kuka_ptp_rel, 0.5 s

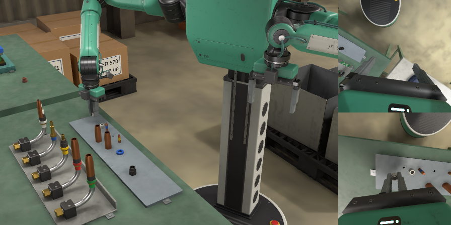R joints 59 93 -98 122 -112 56 -136, 331 -486 47, 1 1 -100, 14 99 1, 16. L joints 90 65 -76 130 98 -100 66, 425 281 331, 0 0 -100, 0 100 0, 110. Torso joints 739. Base. Camera 1501 606 884, -75 -47 -47, -52 85 -1

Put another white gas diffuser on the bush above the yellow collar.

R: PTP_REL {A1 12.13, A2 -9.69, A3 2.02, A4 -3.57, A5 7.39, A6 12.69, A7 2.45}
R: GRIP(0.2)
L: PTP_REL {A1 0.08, A2 0.02, A3 0.06, A4 0.02, A5 0.10, A6 -0.06, A7 0.02}
